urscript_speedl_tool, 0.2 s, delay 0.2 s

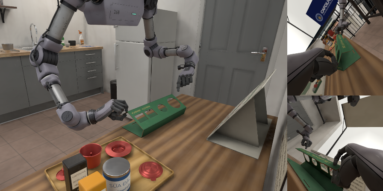R -62 359 761, 92 37 11, 36 -93 7, 0, tips 13 34 110, 22 55 109, 5 44 67, -12 41 59, -27 39 54. L 245 327 1026, 8 93 -35, 57 24 78, 0, tips 33 -78 95, 26 -109 122, 5 -40 64, -11 -38 59, -27 -36 55. Base. Camera 435, 1 34 94, 100 -3 0

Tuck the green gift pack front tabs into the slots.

speedl(in_tool([0.001, -0.004, 0.000, -0.03, -0.01, -0.01]), a=5) # right
rq_move(255) # right
set_thumb([0.000, 0.000, 0.000]) # right
set_index([0.000, 0.000, 0.000]) # right
set_middle([0.000, 0.000, 0.000]) # right
set_ring([0.000, 0.000, 0.000]) # right
set_little([0.000, 0.000, 0.000]) # right
speedl(in_tool([0.009, -0.167, 0.067, 0.07, 0.04, 0.21]), a=5) # left
rq_move(255) # left
set_thumb([0.000, 0.000, 0.000]) # left
set_index([0.000, 0.000, 0.000]) # left
set_middle([0.000, 0.000, 0.000]) # left
set_ring([0.000, 0.000, 0.000]) # left
set_little([0.000, 0.000, 0.000]) # left
set_base([0.000, 0.000, 0.00])
